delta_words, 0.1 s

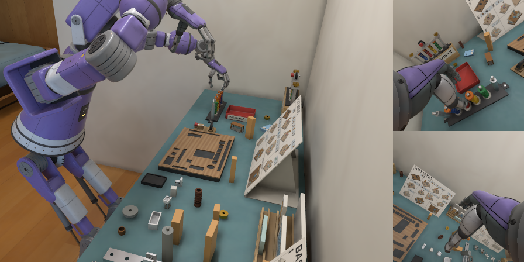R -1 248 972, 0 100 0, 96 0 -27, 96, tips 15 -12 123, 21 106 124, 4 106 125, -13 107 122. L 145 593 1627, 0 100 0, -96 0 27, 51, tips 15 -14 124, 23 -79 125, 6 -80 125, -10 -40 66. Base. Camera 1552, 3 47 88, 100 -6 0

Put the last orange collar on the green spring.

R right 0 L right 0 close 1t500500500i500500500m500500500r500500500 B500498500
